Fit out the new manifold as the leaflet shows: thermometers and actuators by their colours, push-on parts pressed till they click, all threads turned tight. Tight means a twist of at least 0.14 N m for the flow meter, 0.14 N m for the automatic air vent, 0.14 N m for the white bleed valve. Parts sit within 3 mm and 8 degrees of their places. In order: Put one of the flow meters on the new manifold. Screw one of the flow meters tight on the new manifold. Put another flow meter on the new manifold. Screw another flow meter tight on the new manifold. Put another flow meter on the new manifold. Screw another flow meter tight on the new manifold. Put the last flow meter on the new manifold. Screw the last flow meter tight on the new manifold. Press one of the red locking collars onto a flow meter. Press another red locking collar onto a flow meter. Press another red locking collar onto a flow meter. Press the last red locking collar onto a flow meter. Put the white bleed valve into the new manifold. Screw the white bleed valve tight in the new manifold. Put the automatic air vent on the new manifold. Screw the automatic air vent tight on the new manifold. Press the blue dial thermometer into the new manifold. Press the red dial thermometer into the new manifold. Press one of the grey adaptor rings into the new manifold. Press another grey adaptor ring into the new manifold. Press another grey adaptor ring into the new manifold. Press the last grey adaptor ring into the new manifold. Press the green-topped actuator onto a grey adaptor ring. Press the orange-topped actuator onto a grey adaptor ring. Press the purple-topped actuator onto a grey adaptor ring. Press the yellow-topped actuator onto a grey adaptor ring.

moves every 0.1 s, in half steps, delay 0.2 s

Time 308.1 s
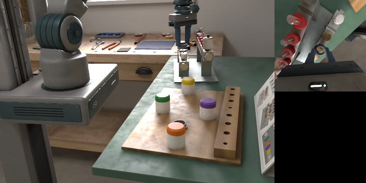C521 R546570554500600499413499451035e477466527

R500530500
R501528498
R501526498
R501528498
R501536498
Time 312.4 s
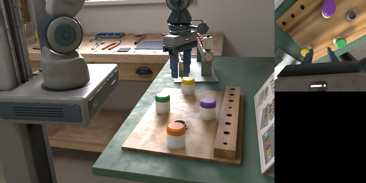C521 R532577464501600500428501430048e481450484

R480538378500488500500
R482540387498490499500
R485542403498492499500
R490536434500494500500
R494528461
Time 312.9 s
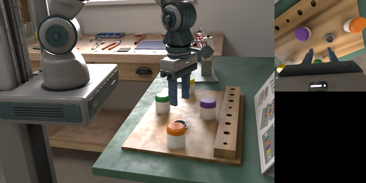C521 R527586434500600500435500424048e492455467

R497516486
hold
hold
hold
hold
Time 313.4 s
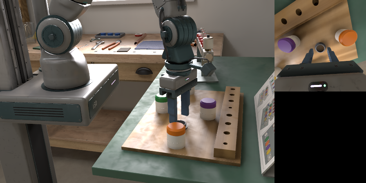C521 R526591427500600500436500423048e495458462

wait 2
R500510500
R501520498
R501524498
R500520500
R500512500
R500506500
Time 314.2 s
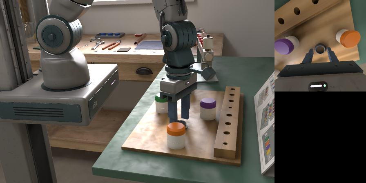C521 R526595427500600500436500423048e498460460

hold
hold
R500498500500500500460
R500498500500500500460
R500500500500500500460
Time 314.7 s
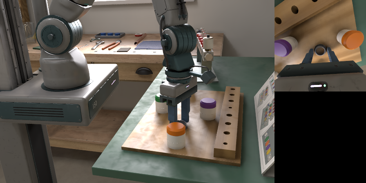C521 R526596427500600500436500423048e499460460

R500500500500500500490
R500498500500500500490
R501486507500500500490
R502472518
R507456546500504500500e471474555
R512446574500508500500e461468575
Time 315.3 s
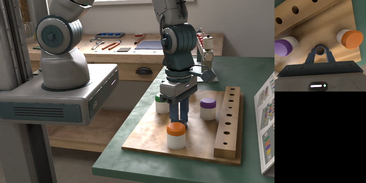C521 R526594428500600500436500423035e497459462

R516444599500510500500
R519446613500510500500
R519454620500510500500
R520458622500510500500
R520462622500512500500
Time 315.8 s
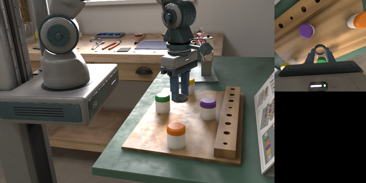C521 R530581450501600499431500428035e484451481

R522464623502512501500
R521468625502512501500
R523470626500512500500
R521474627500512500500
R521478627502512501500e487510553
